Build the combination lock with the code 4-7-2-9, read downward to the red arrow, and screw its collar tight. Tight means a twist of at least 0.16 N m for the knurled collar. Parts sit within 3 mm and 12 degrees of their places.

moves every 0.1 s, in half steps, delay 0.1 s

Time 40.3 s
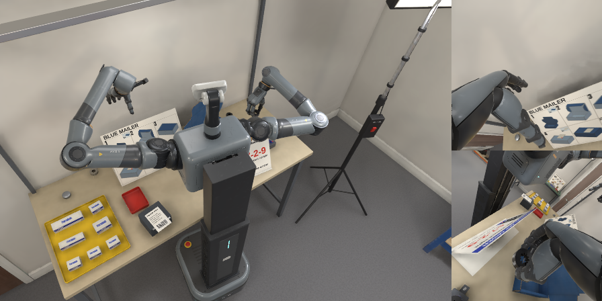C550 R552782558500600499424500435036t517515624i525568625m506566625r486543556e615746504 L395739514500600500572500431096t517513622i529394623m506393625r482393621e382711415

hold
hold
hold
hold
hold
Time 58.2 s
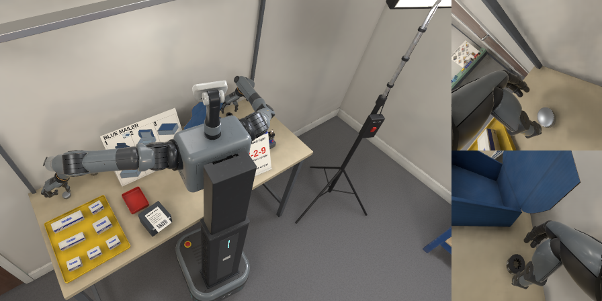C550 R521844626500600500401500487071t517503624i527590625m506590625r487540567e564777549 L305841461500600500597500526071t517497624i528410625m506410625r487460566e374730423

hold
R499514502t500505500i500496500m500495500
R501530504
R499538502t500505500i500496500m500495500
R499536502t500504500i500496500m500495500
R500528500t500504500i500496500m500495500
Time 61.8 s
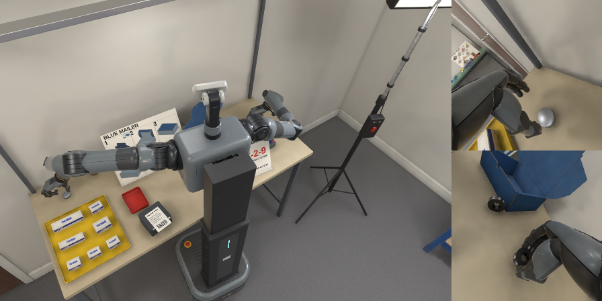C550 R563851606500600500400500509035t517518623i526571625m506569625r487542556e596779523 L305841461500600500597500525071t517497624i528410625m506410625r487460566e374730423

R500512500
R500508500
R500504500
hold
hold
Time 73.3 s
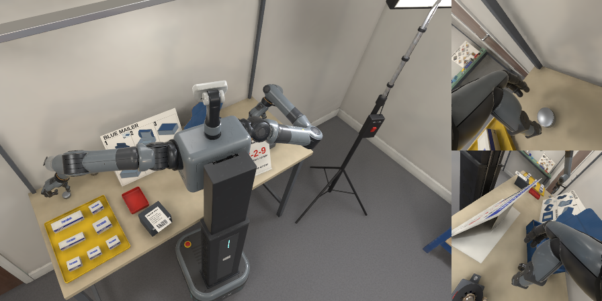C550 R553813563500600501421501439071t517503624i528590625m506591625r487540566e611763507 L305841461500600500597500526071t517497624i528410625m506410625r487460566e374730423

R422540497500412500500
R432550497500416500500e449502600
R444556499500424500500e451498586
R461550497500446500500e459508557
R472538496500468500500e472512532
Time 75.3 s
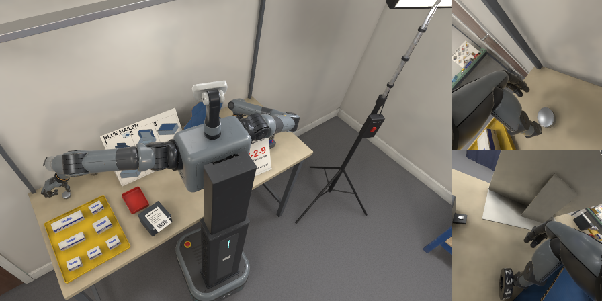C550 R536847563500600500494500400071t517503624i528590625m506591625r487540566e595772530 L305841461500600500597500525071t517497624i528410625m506410625r487460566e374730423

R518496511
R521492529
R526490549
R529488558
R528490556
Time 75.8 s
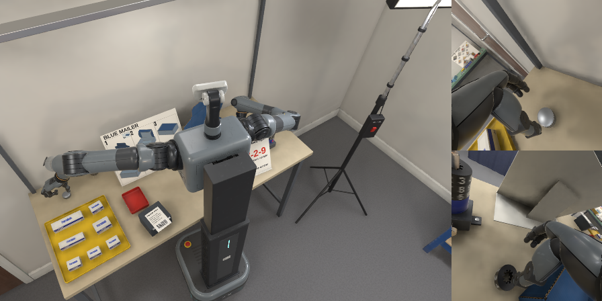C550 R542845571500600500494500400071t517503624i528590625m506591625r487540566e593770533 L305841461500600500597500525071t517497624i528410625m506410625r487460566e374730423

R517494534
hold
R500498500
hold
R500502500t500502500i500499500m500497500
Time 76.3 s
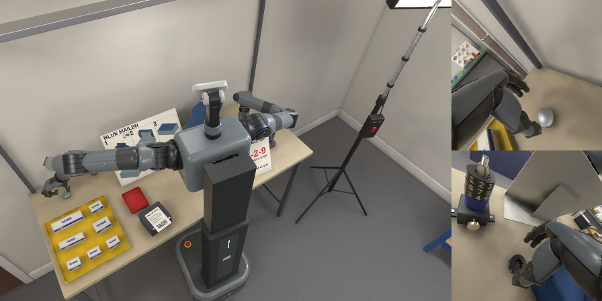C550 R545844577500600500494500400071t517503624i528590625m506591625r487540566e592770535 L305841461500600500597500525071t517497624i528410625m506410625r487460566e374730423

R498516501t500504500i500497500m500495500
R494528500t500504500
R492534500t500504500i500497500m500495500
R494536498t500504500i500497500m500495500
R498528499t500504500i500497500m500495500
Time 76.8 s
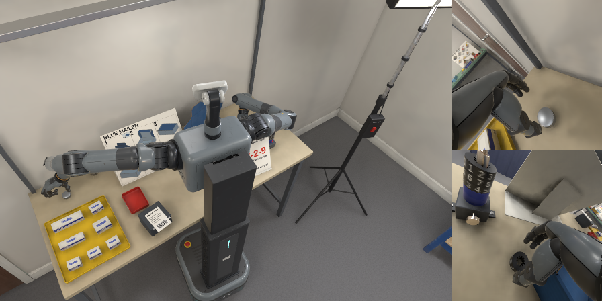C550 R544850577500600500494500400062t517507624i527587625m506585625r487540566e589774535 L305841461500600500597500525071t517497624i528410625m506410625r487460566e374730423

R500518500t500504500i500496500m500495500
R502508501t500504500i500496500m500494500
R500504500t500504500i500496500m500494500
Rt500504500i500496500m500494500
Rt500504500i500495500m500494500
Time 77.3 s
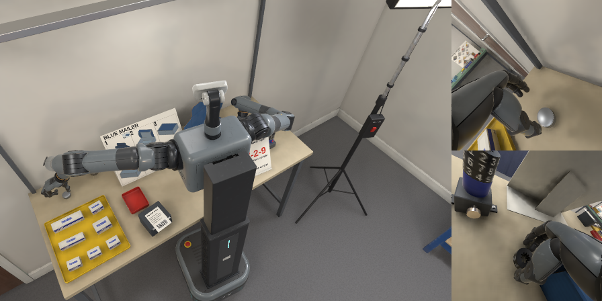C550 R544853577500600500494500400050t517513624i527582625m506576625r487540566e588775535 L305841461500600500597500525071t517497624i528410625m506410625r487460566e374730423

Rt500504500i500495500m500494500
Rt500504500i500495500m500494500
Rt500504500i499494500m500494500
Rt500499500i499494500m500499500
Ri499494500m500500499
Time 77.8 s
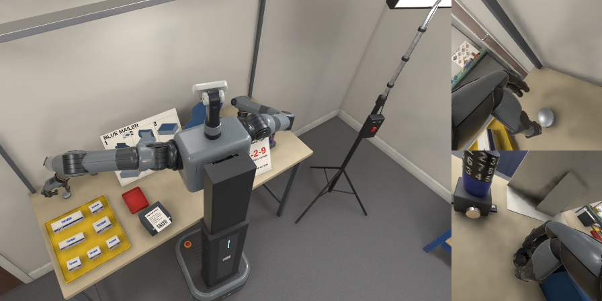C550 R544853577500600500494500400039t517516624i526574625m506570626r487540566e588775535 L305841461500600500597500525071t517497624i528410625m506410625r487460566e374730423

Ri499494500
Ri500496500
Rt500509499i500497499m500495499
Rt501517498i500494498m500492498r500500497
Rt501522496i499492497m500490497
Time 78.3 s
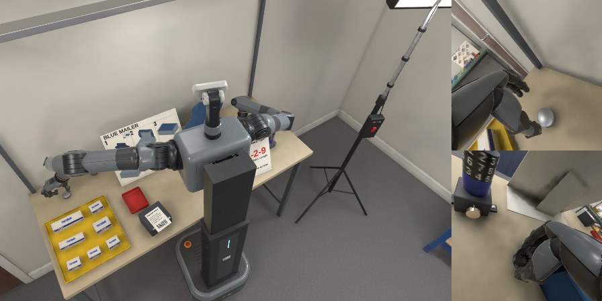C550 R544853577500600500494500400037t517516624i526569625m506568624r487540566e588775535 L305841461500600500597500525071t517497624i528410625m506410625r487460566e374730423

Rt501517497i499492498m500493498r500500497
Rt501513498i499493499m500494498r500500497
Rr500500497
Rr500500497
Rr500500497
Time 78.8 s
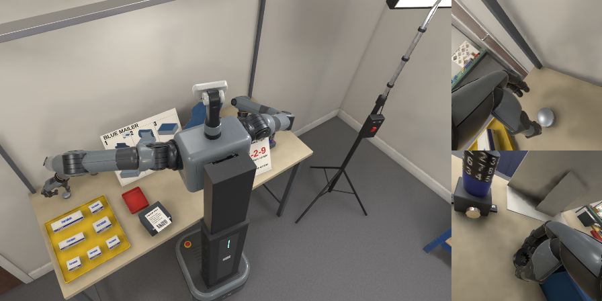C550 R544853577500600500494500400036t517517624i526569625m506568624r487540561e588775535 L305841461500600500597500525071t517497624i528410625m506410625r487460566e374730423

R502494499500502500500
R509466496500514500500
R518436495500534500500r500501498
R525414492499562502500t501514498m500493498
R530406490501584502500t502516497i499492497
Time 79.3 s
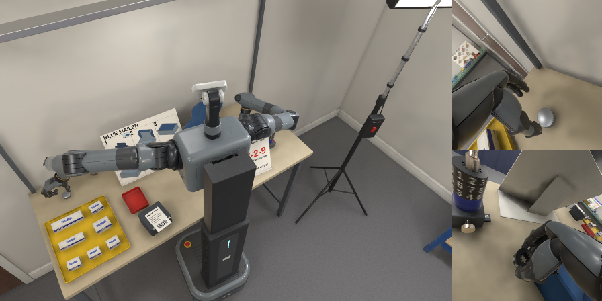C550 R547842576500600500469500405036t517517624i526569625m506568624r487541558e597768531 L305842461500600500597500525071t517497624i528410625m506410625r487460566e374730423

R532404488499594502500t502518496i499491497m500492497r500501499e576404438
R532408488499594502500t502519497m500491497r500502499e565380437
R530422490499582502500e549394435
R530440488499568502500e539454422
R535450487499562502500e533518403
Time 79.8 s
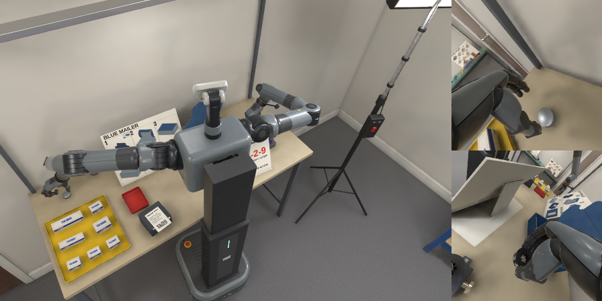C550 R556820573500600501411501454035t517517624i526569624m506568624r486543556e613745513 L305842461500600500597500525071t517497624i528410625m506410625r487460566e374730423

R554458484499572502500e530540380
R579464477499588502500e519542360
R596478471500594500500e501560349
R596492469500590500500e476586356
R578504474500572500500e463586390
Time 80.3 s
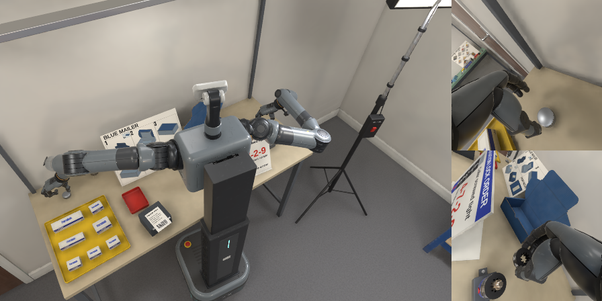C550 R576812567500600501404499529035t517517624i526569624m506568624r486543556e615760477 L305841461500600500597500525071t517497624i528410625m506410625r487460566e374730423

R555514482498546499500e465564434
R529514492498522499500e477538471
R511508499t502518497
Rt501513498i499493499m500494498
hold
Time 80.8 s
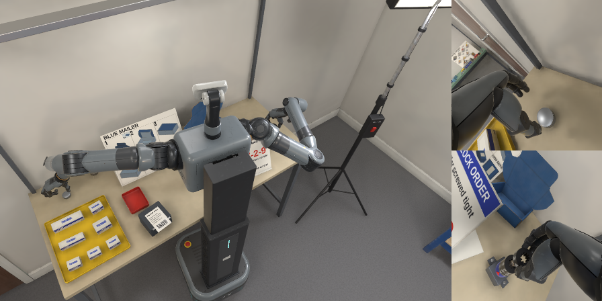C550 R583814565500600500413500549036t517517624i526569624m506568624r486543556e610769468 L305841462500600500597500525071t517497624i528410625m506410625r487460566e374730423

hold
R498510499
R498522499500498500500
R498528499
R500526500500498500500
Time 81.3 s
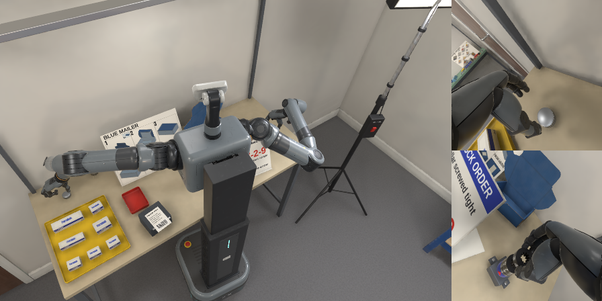C550 R583818565500600500412500548036t517517624i526570625m506568624r486543556e610770468 L305841461500600500597500525071t517497624i528410625m506410625r487460566e374730423

R501520498
R501514498
R500512500
R500510500
R500506500
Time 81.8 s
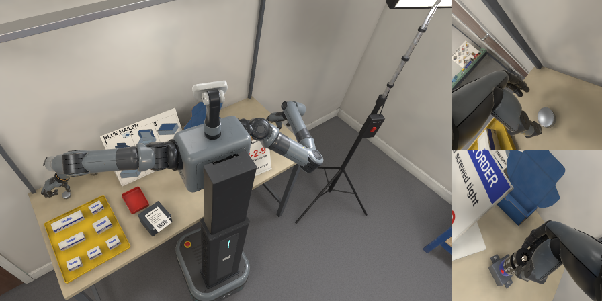C550 R583822565500600500412500547036t517517624i526570625m506568624r486543556e609771468 L305841461500600500597500525071t517497624i528410625m506410625r487460566e374730423

hold
hold
R500506500
R500512500
R500512500
R500510500
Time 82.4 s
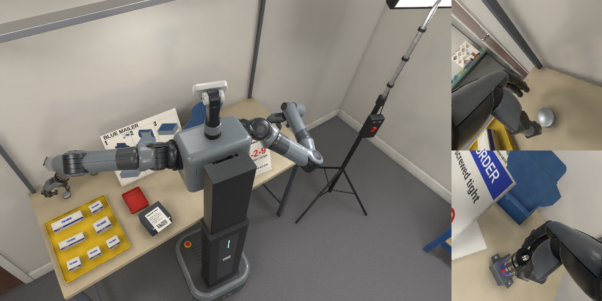C550 R583824565500600500412500547036t517517624i526570625m506568624r486543556e609771468 L305841461500600500597500525071t517497624i528410625m506410625r487460566e374730423

R500506500
Rt501515497m500493497
Rt501517497i499492498m500492497
Rt501519497i499491498m500491497
L501502502t500498500i500502500m500503500
L509516511t500495500i500505500m500505500
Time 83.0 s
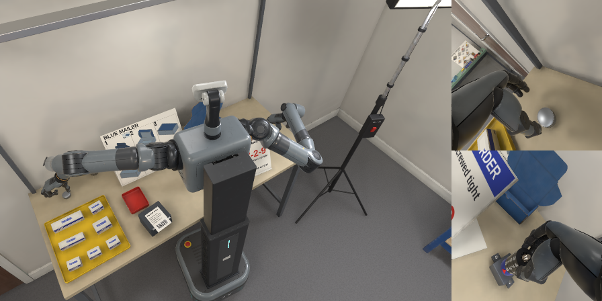C550 R583824565500600500412500547035t517517623i526569625m506568624r486543556e609771468 L305842461500600500597500525071t517497624i528410625m506410625r487460566e374730423

L517532519m500505500
L517540519t500496500i500505500m500505500
L513540514t500496500i500505500m500505500
L506532508t500496500i500505500m500505500
L503522503t500496500i500505500m500505500
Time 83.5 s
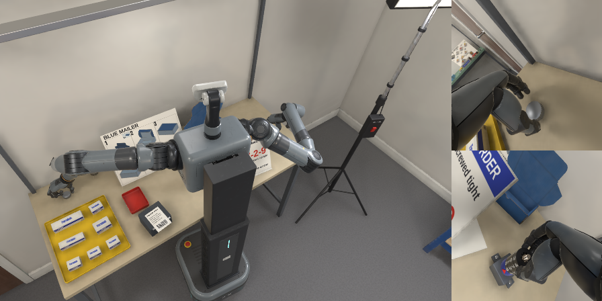C550 R583824565500600500412500547035t517517624i526569625m506568624r486543556e609771468 L309850465500600500597500525057t517491624i527417625m506417625r487460566e372736428

Lt500496500i500505500m500505500
L502502501t500496500i500505500m500505500
Lt500496500i500505500m500505500
Lt500496500i500505500m500505500
Lt499496500i500505500m500505500
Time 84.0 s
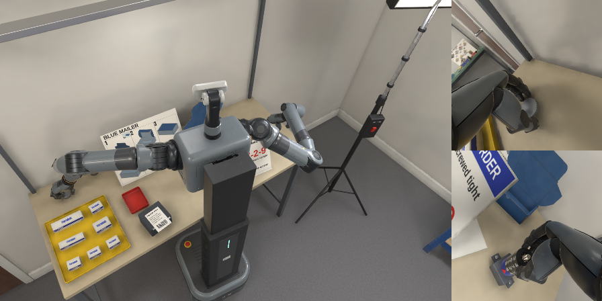C550 R583824565500600500412500547035t517517624i526569625m506568624r486543556e609771468 L309853465500600500597500526044t517485624i526425625m506425625r487460566e372737429

Lt499496500i499505500m500505500
Lt500496500i499505500m500505500
Lt500495500i499505500m500505500
Lt501500500i500501500m500505500
Lt501493499i500503499m500502499
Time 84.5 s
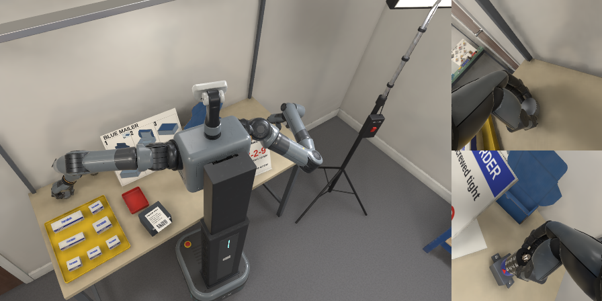C550 R583824565500600500412500547035t517517624i526569625m506568624r486543556e609771468 L309853465500600500597500525034t517482624i526430625m506431625r487460566e372737429

Lt501485497i500506498m500505497r500500497
Lt501479496i499509498m500507497
Lr500500497
Li499510498m500509498r500500497
Lm500509497r500500497
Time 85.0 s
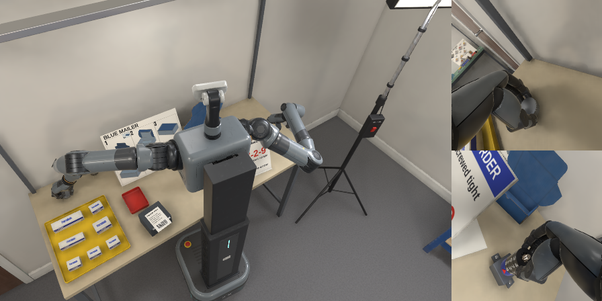C550 R583824565500600500412500547035t517517624i526569625m506568624r486543556e609771468 L309853465500600500597500525032t516479624i526431625m506432624r487460563e372737429

L501498502r500500497
hold
Lr500499497
hold
hold
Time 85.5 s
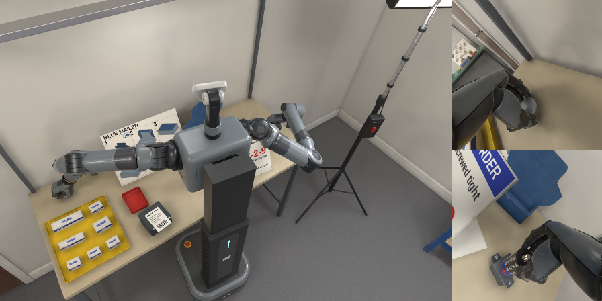C550 R583824565500600500412500547035t517517624i526569625m506568624r486543556e609771468 L309852465500600500597500525031t516480624i525431625m506432624r487459559e372737429

Rt501510499i500495499m500496499 L500464500r500499498
Rt501500500i500499500m500499500 L506430500
Rt500499500i500501500m500501500 L536416491500496500500
Rt500499500i500502500m500502500 L572426481
Rt500499500i500503500m500503500 L598452476500496500500
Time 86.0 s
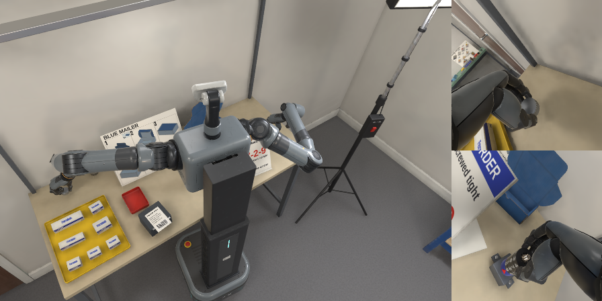C550 R582825565500600500412500547039t517515624i526570625m506569624r486543556e609772468 L314839464500600500596500527031t516480624i525431625m506432624r487458557e376725419

Rt500498500i500503500m500503500 L614480478500496500500
Rt500493500i501511500m500511500r500499504 L622496489499496498500
Rt500489500i501515500m500516500r500499505 L622502503499494498500
Rt500488500i501516500m500517500r500499505 L621502520
R500496500t500494500r500499505 L622502532498496499500
